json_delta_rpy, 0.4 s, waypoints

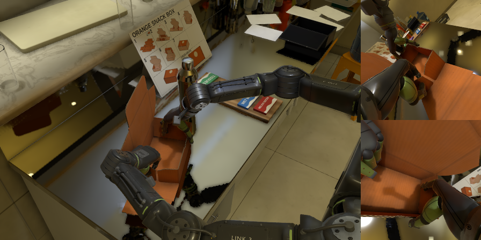R 619 -66 61, -15 -5 -99, 99 3 -15, 96, tips 16 -8 123, 24 105 125, 7 103 125, -10 40 66, -22 39 60. L 608 100 41, 11 -19 -98, 3 98 -18, 0, tips 18 -33 108, 19 -49 107, 6 -46 59, -10 -43 56, -22 -42 51. Base. Camera 115 620 911, 43 -60 -67, -82 -58 -1

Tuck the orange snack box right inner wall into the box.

{"right": {"position": {"x": 1.6, "y": -14.0, "z": -0.2}, "rotation": {"roll": -0.4, "pitch": -0.4, "yaw": 11.3}, "thumb": {"thumb_x": -1.0, "thumb_y": 0.1, "thumb_z": 1.5}, "index": {"index_x": 0.0, "index_y": -2.2, "index_z": 1.1}, "middle": {"middle_x": -2.1, "middle_y": 0.6, "middle_z": 0.1}, "ring": {"ring_x": 0.4, "ring_y": 0.1, "ring_z": -0.2}, "little": {"little_x": 0.3, "little_y": 0.0, "little_z": 0.0}}, "left": {"position": {"x": -5.6, "y": 2.5, "z": -23.3}, "rotation": {"roll": -0.3, "pitch": 1.7, "yaw": -0.4}, "thumb": {"thumb_x": 1.8, "thumb_y": -21.8, "thumb_z": -13.7}, "index": {"index_x": 3.7, "index_y": 14.7, "index_z": -12.5}, "middle": {"middle_x": -0.1, "middle_y": 0.8, "middle_z": 3.0}, "ring": {"ring_x": -0.2, "ring_y": -0.3, "ring_z": -0.3}, "little": {"little_x": 0.6, "little_y": 0.8, "little_z": 0.7}}}
